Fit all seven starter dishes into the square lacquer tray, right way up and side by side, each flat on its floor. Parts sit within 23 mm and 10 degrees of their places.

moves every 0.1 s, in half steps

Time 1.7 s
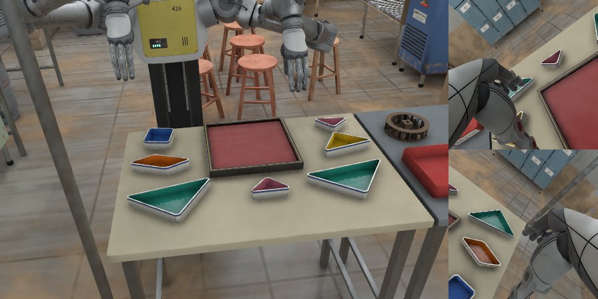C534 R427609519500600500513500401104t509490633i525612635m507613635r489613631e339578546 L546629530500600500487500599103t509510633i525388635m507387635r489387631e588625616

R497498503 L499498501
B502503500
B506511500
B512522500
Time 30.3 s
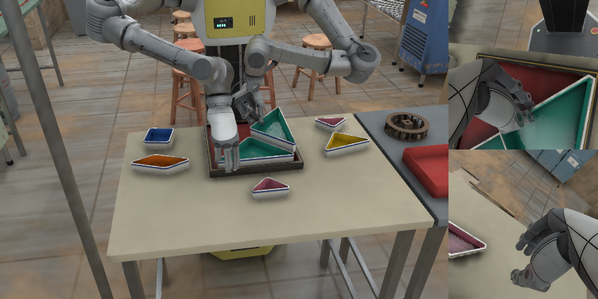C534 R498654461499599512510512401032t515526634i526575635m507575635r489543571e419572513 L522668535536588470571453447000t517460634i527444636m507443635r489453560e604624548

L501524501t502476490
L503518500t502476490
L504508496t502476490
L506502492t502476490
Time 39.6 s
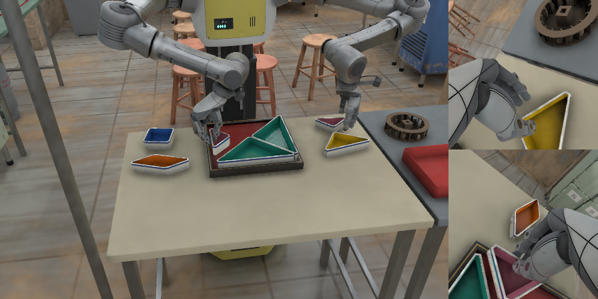C534 R483663502510599501401510491000t517540634i526555635m507556635r489547560e428576511 L595669526487595473458470415032t515474634i525425636m507425635r489457571e648596577

R499524507t500514495
R499532504t500513495
R497534503t500513495
R499532501t500513495
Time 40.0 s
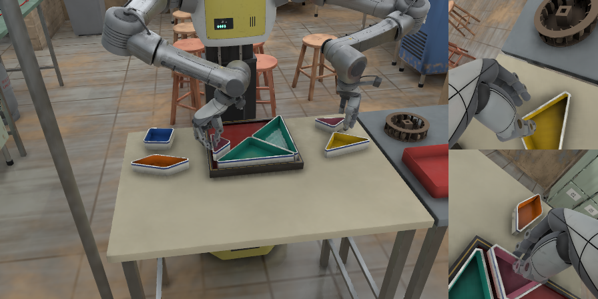C534 R483669503510600501401510492000t517540634i526555635m507556635r489547560e429580510 L595669525487595473458470415032t515474634i525425636m507425635r489457571e648596577

R497526500t499514495
R497518500t499514496
R496508496t499514496
R496502493t499514495
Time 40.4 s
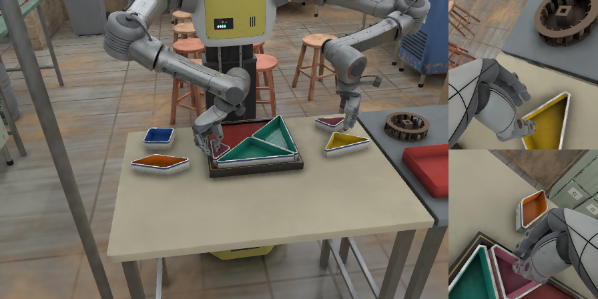C534 R483674502510600501401510492000t517540634i526555635m507556635r489547560e430583511 L595669525487595473458470415032t515474634i525425636m507425635r489457571e648596577

R494500494t499514495
R496502499t499514495
R497502500t499514495
Rt499513495
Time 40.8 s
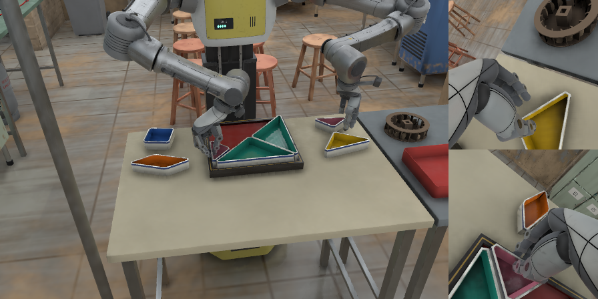C534 R483674501510600501401510492000t517540634i526555635m507556635r489547560e430583511 L595669526487595473458470415032t515474634i525425636m507425635r489457571e648595577

Rt499513495
Rt499513495
Rt499514496m500495498
Rt499514496
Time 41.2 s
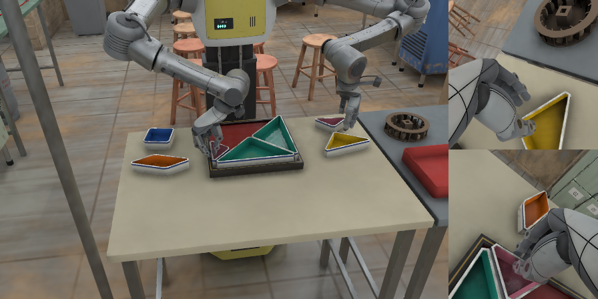C534 R483674501510600501401510492000t517540634i526555635m507555635r489547560e430583511 L595669526487595473458470415032t515474634i525425636m507425635r489457571e648596577

Rt499510497i498495498m500496498 Lt500497500i500502500m500501500
R499502501t500503499i499498499m500499499 L499502501t501494500i500505500m500504500
R499504501t500499500i500501500m499500500 L499508501500502500500i500505500
Rm499501500 L497518503t501495500i500505500m500504500
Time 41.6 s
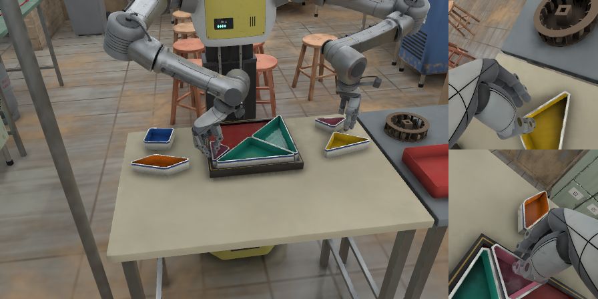C534 R483674501510600501401510492001t517538634i526555635m507556635r489547560e430583511 L596670526487595473457470415024t515469634i525429636m507428635r489457571e648596577

Rt500500499i500501500 L497524503t501495500i500506500m500505500
R497494503t500500499i500501500m500502500 L499528501i500505500
R497484503t500498499i500504500m500504500 L499530501t501495500i500506500m500505500
R497462503500502500500t499493500i500509500m500509500r500499503 L499524501t501495500i500506500m500505500
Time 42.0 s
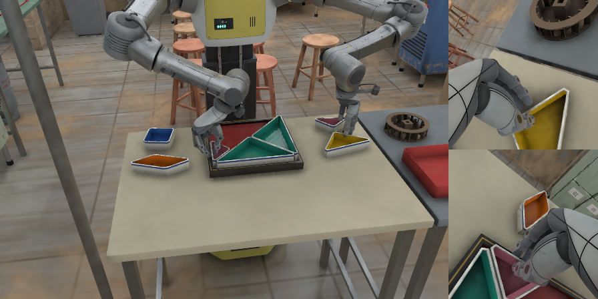C534 R483673501510600501401510492004t516537634i526557635m506558635r489547560e429583511 L595676525487595473457470415013t516464634i525435636m507433635r489457571e647600577

R496442504500504500500t498489500i500514500m500513500r500499506 L497516503i500506500m500505500
R487434513500514500500t498488500i500515500m500514500 L497508503t501496500i500506500m500505500
R474438525500526497500t499492500r500499506 Lt501495500i500506500m500505500
R459458541500542494500t500497500r500498505 L499498501t500500499m500505500
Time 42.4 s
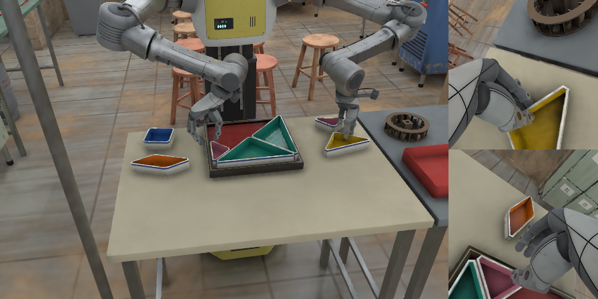C534 R480661503511599500401511502032t514525634i526573635m506573635r489545567e425576511 L595679526486595473457470415003t517460635i526442636m507439635r489457571e646601577

R446480553499556493500t500501500r500498504 Lt500501499i500501499m500505500
R437496562499566493500t500502500r500499503 Lt501494498i499505498m500501499
R436502566499570493500 Lt502484495i498507497m500504497r500500498
R434502567497572491500 Lt503476492i497511496m499507495r500500497
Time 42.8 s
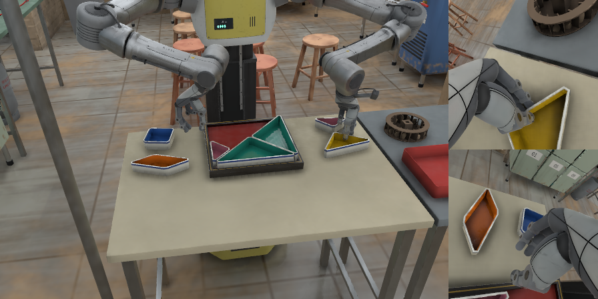C534 R469659515514599492412516544032t515526634i526574635m506574635r489544571e408578517 L595679525487595473457470415001t517460634i526443636m507442635r489457571e646601577

R434502567497572491500 Lt503475491i497513495m499509495r500500497
R436504569496572493500 Lt503476491r500500497
R439504569494572494500 L500496503t502477491r500500497
R437504567494572494500 L500488503t502477491r500500497
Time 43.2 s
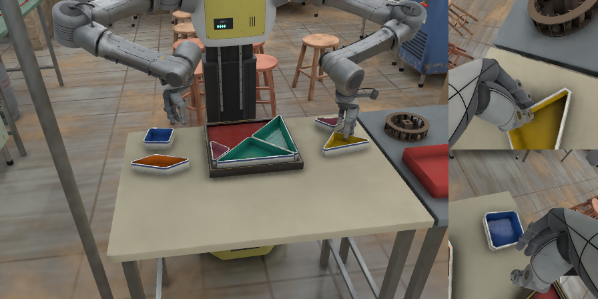C534 R456659528512597480447523581032t515526634i526574635m506574635r489544571e388579529 L595679526487595473457470415000t517458634i527444636m507442634r489457567e647601577

R439506566493570496500 L499474501t502477491r500500497
R442516566494568497500 L496454501t502477491r500499497
R444526563494564497500e436490577 L490436504499498501500t502477490r500499497
R456534549496552499500e453494560 L472430508499496501500t502476491r500499497
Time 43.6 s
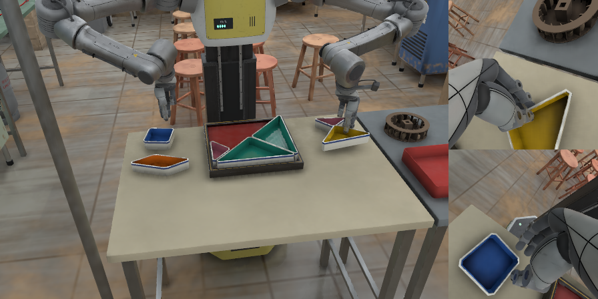C534 R443662541502596471492529595032t515526634i526574635m506574635r489544571e371576546 L594670526487595473457470415000t517459634i527444636m507442634r489456563e648596577

R469538537497536500500e471504539 L448434515500492500500t503476491
R483530520497520500500e487506518 L416456521500488500500t503476491r500499498
R493518507e497506506 L397474523500484500500t503477491e462496436
R499506501500502500500 L382490529501482501500t503477491i495513495r500498499e448508428
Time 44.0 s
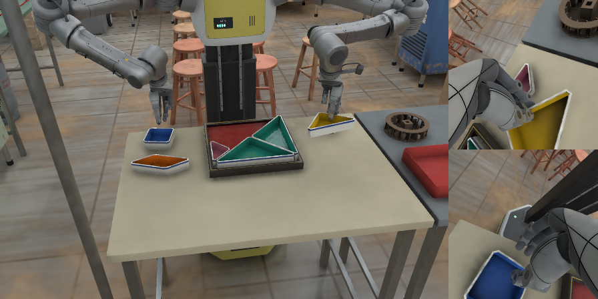C534 R438669546497595469509531595032t515526634i526574635m506574635r489544571e367577552 L579660530489595471464470412000t517458635i527444636m507442634r489455561e643594568

R500502503 L377494532501480501500t503477491e437526427
L372500536501480501500t503477490e427542429
R500498503 L374500534499482501500t503477490
L374498534499482501500t502477490
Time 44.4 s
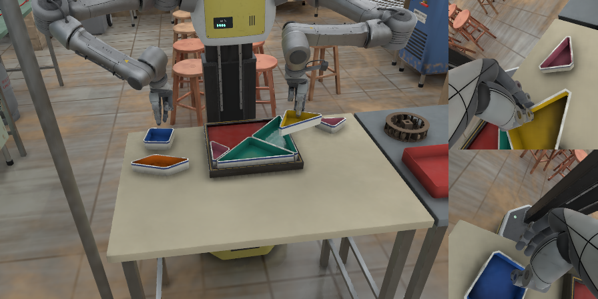C534 R438669546497595469510531595032t515526634i526574635m506574635r489544571e367577552 L553660536494595470477470407000t517458634i526444636m507442634r489453560e628601553

L375498533500480503500t502477490
L375498533500480503500t502477490
L375498533500482503500t502476490m499508496
L375498533500482503500t502476490
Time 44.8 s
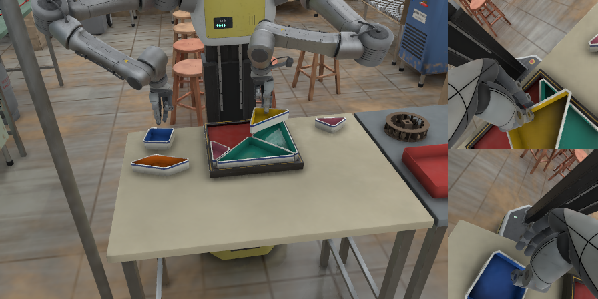C534 R438669546497595469509531595032t515526634i526574635m506574635r489544571e367577552 L526660542498595470490470405000t517459634i526444636m507442634r489453560e606608541

L375500533499480501500t502476490
L377500532499480501500t502477490
L382502532500482503500t502477490e388528484
L401504528500486503500t502477490e407526494
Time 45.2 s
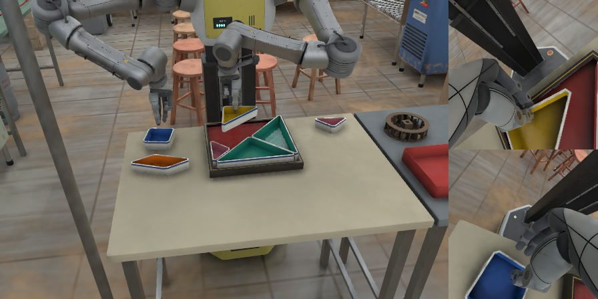C534 R438669546497595469509531595032t515526634i526574635m506574635r489544571e367577552 L501660548503595470504470405000t517459634i526444636m506442634r489453560e582614534

L423508522499488504500t502476490
L453506512497492503500t502476490
L477504508t502476490
Lt502477490
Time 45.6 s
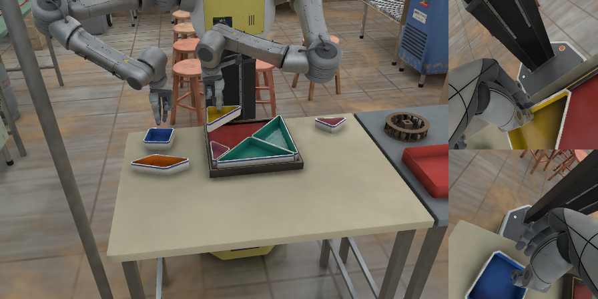C534 R438669546497595469509531595032t515526634i526574635m506574635r489544571e368577551 L489662551504595470509470405000t517459634i526444636m506442634r489453560e571616534

Lt502477490
L501498501t501477490
Lt501476490
Lt501476491
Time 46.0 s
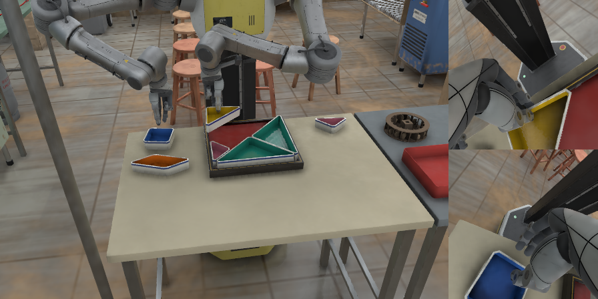C534 R438669546497595469509531595032t515526634i526574635m506574635r489544571e368577552 L489662551503595470509470405000t517459634i526444636m506443634r489453560e571617534

Lt501476491
R503498503 L504498501t501476491
R506498503 L506498503t501477490
Lt501477490i497514494
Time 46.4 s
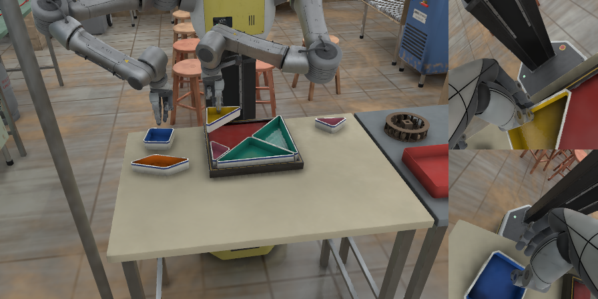C534 R438669546497595469510531595032t515526634i526574635m506574635r489544571e368577551 L489662551503595470509470405000t517458634i526444636m506442634r489453560e571617534

Lt501477491
Lt501477491
Lt501476491i495512495
L501498501500498500500t501476490
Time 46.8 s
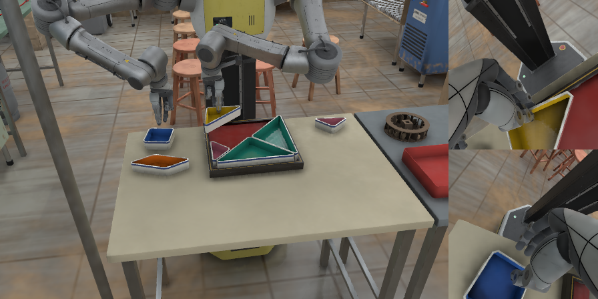C534 R438669546497595469509531595032t515526634i526574635m506574635r489544571e368577551 L489662551503595470509470405000t517459635i527445636m506442634r489453560e571617534

L503498500499496499500t501476490
L504500501499492499500t501476490i496513494
L504504501497490497500t501476490m500507497
L506512500497490497500t501476490
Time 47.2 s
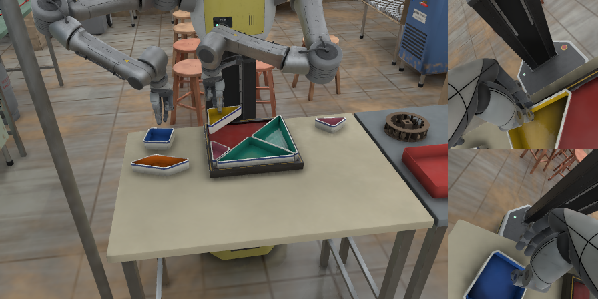C534 R438669546497595469509531595032t515526634i526574635m506574635r489544571e368577551 L490663551507595469514469406000t517459635i526444636m506442635r489453560e571617534

L503520500t501476490
L501528501497498500500t500477490
L501530501t500477490
L503528503t500477490
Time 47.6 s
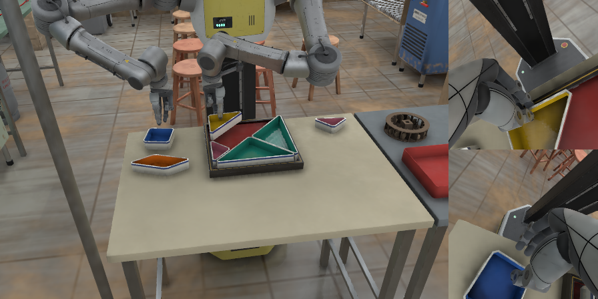C534 R438669546497595469509531595032t515526634i526574635m506574635r489544571e368577551 L490670551508595469516468407000t517459634i526444636m507442635r489453560e572620536

L503524503t500476490
L499518504t500476490
L496510507t500476490
L494502508t500476490
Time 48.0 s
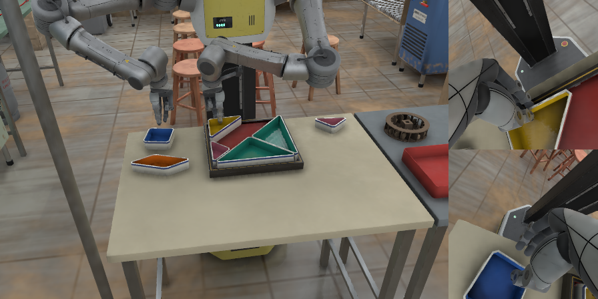C534 R438669546497595469509531595032t515526634i526574635m506574635r489544571e368577551 L489673551508595469516468407000t517459634i526444636m507442635r489453560e572622537

L494500508t500476490
L497500506t500476490
L499502504t500476491
Lt500476491
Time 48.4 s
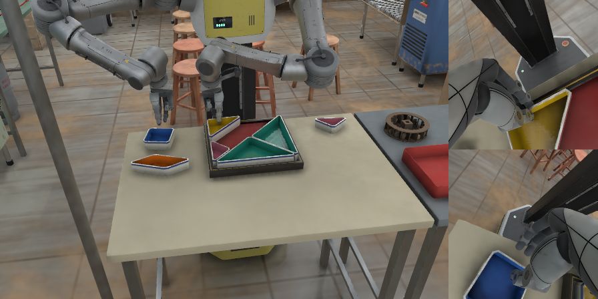C534 R438669546497595469509531595032t515526634i526574635m506574635r489544571e368577551 L488674552508595468516468407000t517459635i526444636m506443634r489453560e571622537

Lt500476491
Lt500476490
Lt500476490
Lt500476490
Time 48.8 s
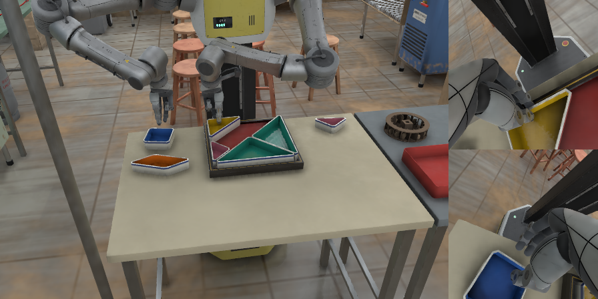C534 R438669546497595469509531595032t515526634i526574635m506574635r489544571e368577551 L488674552508595468516468407000t517459635i526444636m506443634r489453560e571622537

R501500501t500502500i500497500m501497500 L503500503t500488496i498507498m500503499
R501504501t501503500i500496500m501496500 Lt500501500i500501500m500501500
R503512503m500496500 Li500499500m500499500
R503522503t500503500i500496500m500496500 L500500503
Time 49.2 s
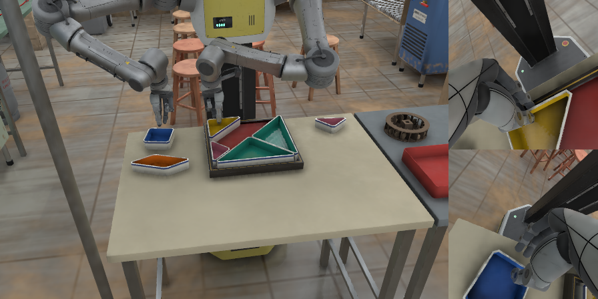C534 R439671546497595469509531595026t515529634i526571635m507570635r489544571e368578551 L489674552508595468516467407002t516462635i526443636m507442635r489453560e571622537

R501528501i500496500m500496500 L501498501500498500500t500499500i500498500m500498500
R501530501t500503500i500496500m500496500 L501492501t500500499i500498500m500498500
R501526501i499496500m500496500 L501476501500500500500t500503499i500494499m500495500
R501518501t500503500i500496500m500496500 L503452503t499507499i500490500m500491501r500502505
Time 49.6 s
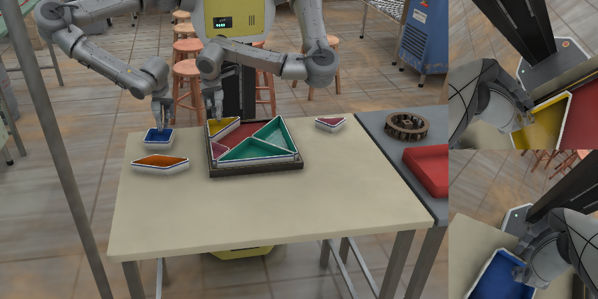C534 R438677545497595469509531595018t515531634i526566635m507566635r489544571e369582550 L488671552508595469516468407007t516463634i526440635m507439635r489453560e571622536

R501510504t500503500i500496500m500496500 L517438503t498510499i500487500m500489501r500503507
R501504504i500496500m500496500 L537436503503502500500t498510500i500488500m500488501r500502508
Rt500503500i500495500m500496500 L564448502504504501500t499506500i500492500m500492500r500501506e558480496
Rt500503500i500495500m500495500 L593470501507504501500r500500504e589490511
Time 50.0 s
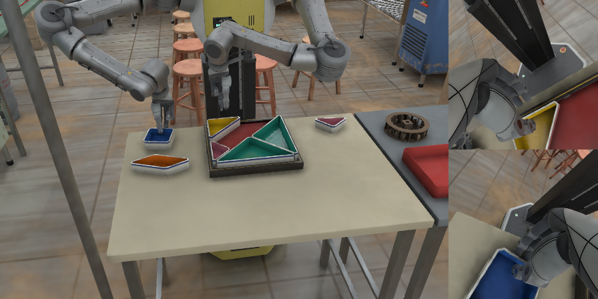C534 R438679546497595469509531595010t516534634i526561635m507561635r489544571e369583550 L498659552506595470515469406031t515473634i526426636m507426635r489456569e577616534

Rt500503501i500495500m500495500 L616488501507506501500e613492523
Rt500503501i500495500m500495500 L627498501508506500500e624490535
Rt501504501 L630502504508506500500r500500501
Rt501506500 L630502504508506500500
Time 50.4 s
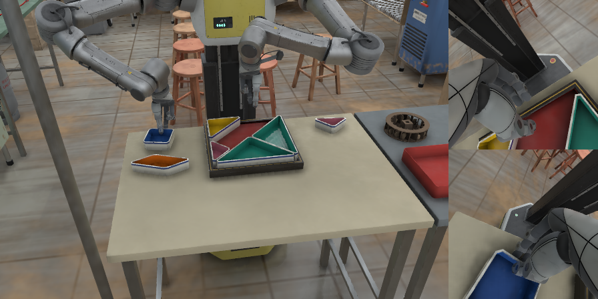C534 R439678546497595469509531595003t516537635i526556636m507556636r489544571e369583550 L524659553503597475511475404032t515473634i526426636m507425635r489456571e603614541

Rt501505498i499497499m500498499 L632502502508508500500
Rt501514495i498494497m499494497r500500498 L632502502507508499500
R501498501t502521491i497490495m499490494r500500497 L632504502507506499500
R501496501t502523491i497489495m499489494r500500497 L630504501508506500500
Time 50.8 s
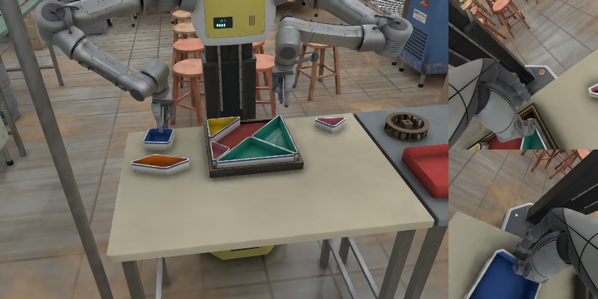C534 R439679546497595470509531595000t517540634i526555635m507555635r489544569e369583550 L551659553501598480506480402032t515474634i526426636m507425635r489456571e628606556

R501484501t502522491r500500497 L632506502508506500500
R501466501t502522492r500500497 L632508502508506500500
R507446501500502500500t502522491r500500497 L626518502507506499500
R516432499500504500500t502522491r500500497 L615532502507506499500
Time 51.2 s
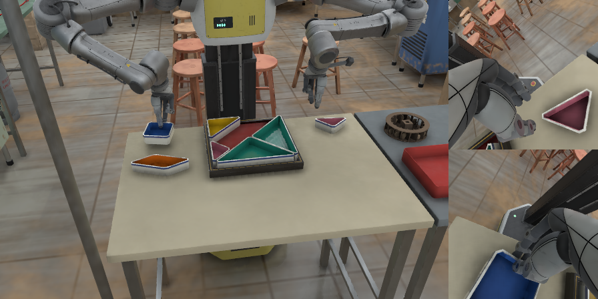C534 R439670546497595470510530595000t517539634i526555635m508555635r489544566e368580551 L577662553500599486502486401032t515474634i526426636m507425635r489456571e646597575

R537430492500508500500t502522491r500501497 L592542502506506497500
R565442483499516501500t502522491r500501497 L561542502
R592462477499522501500t502522491r500501497e561516425 L531532500501502499500
R611482473500526500500t502522491e580528413 L513518502
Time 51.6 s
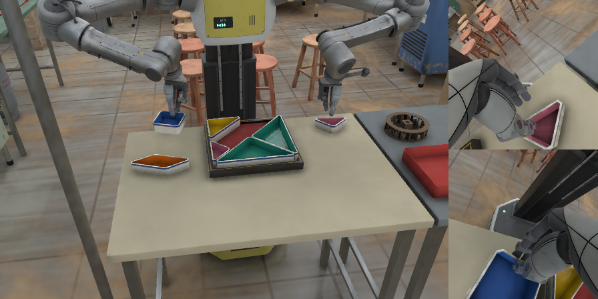C534 R454660541492595470522531593000t517540634i526555635m508555635r489545562e375579542 L588670553500599488499488401032t515474634i526426636m507425635r489456571e651596584

R620494471500530500500t502522491r500501498e588534413
R623498471499530499500t502522491e598534420
R625498470499530499500t502522491r499502499 L500498503
R625498470499530499500t502522491i497490496
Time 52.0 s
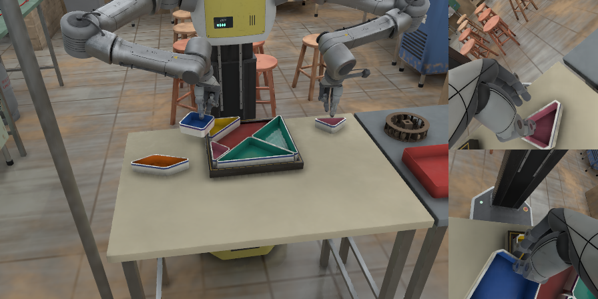C534 R480660535485595473542530586000t517540634i526555635m508555635r489546560e396585525 L588670554500599488499488401032t515474634i526426636m507425635r489456571e651596584

R622500470497530497500t502522492m497489494
R612504471497528497500t502522492
R592506477499524499500t502522492m498489494
R565508483499516499500t502522491
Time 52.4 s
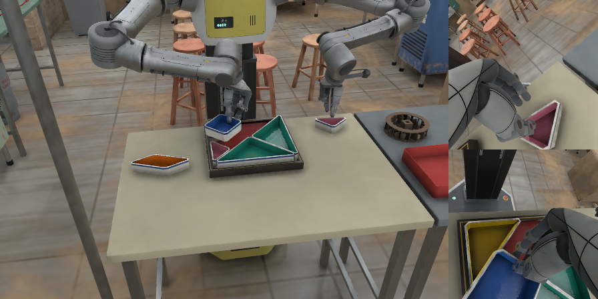C534 R502661529480595477557530576000t517539634i526555635m505554635r488547560e416591515 L588670553500599488499488401032t515474634i526426636m507425635r489456571e651596584

R538506490497510497500t502523491m501491495
R516502496t502522491
R503500500t502523491
Rt502522491
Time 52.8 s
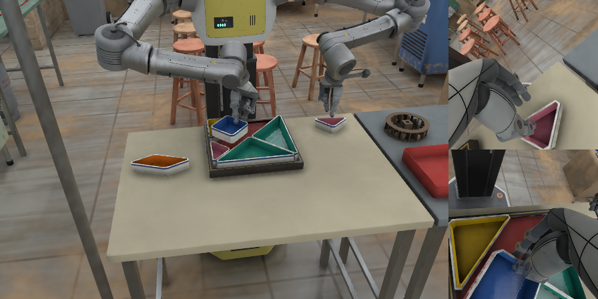C534 R506662528481595477560530574000t517539634i526555635m507555635r488547560e421592514 L588670554500599488499488401032t515474634i526426636m507425635r489456571e651596584

Rt502522491
Rt502522491
Rt502522491
Rt501522491
Rt501522491
R494498503t501522491 L496498501
Rt501522491 L493498501
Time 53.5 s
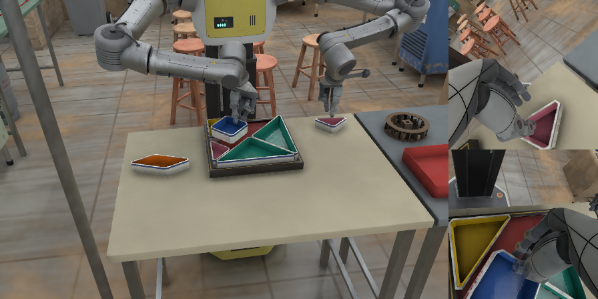C534 R506662528481595476560530574000t517539634i526555635m507555635r488547560e420592514 L588670553500599488499488401032t515474634i526426636m507425635r489456571e651596584

R496498501t501522491
Rt501522491
Rt501522491
Rt501522491
R499498504499502501500t501522491
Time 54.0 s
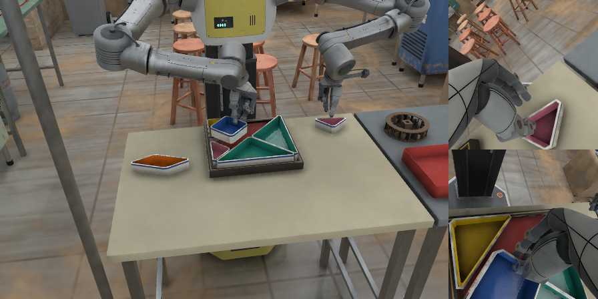C534 R505662528481595476560530574000t517539634i526555635m507555635r488547560e420592514 L588670553500599488499488401032t515474634i526426636m507425635r489456571e650596584

R500500506t501522491
R501508507t501522491
R501516507497500500500t501522491
R499524504t501522492
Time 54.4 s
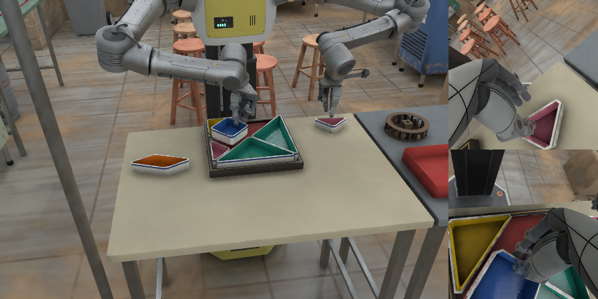C534 R506665529480595475560532573000t517539634i526555635m507555635r488547560e421593514 L588670553500599488499488401032t515474634i526426636m507425635r489456571e650596584

R497528503t501522491 L499498501
R497530503t501522491
R497528503t501523491
R499522501t501522491
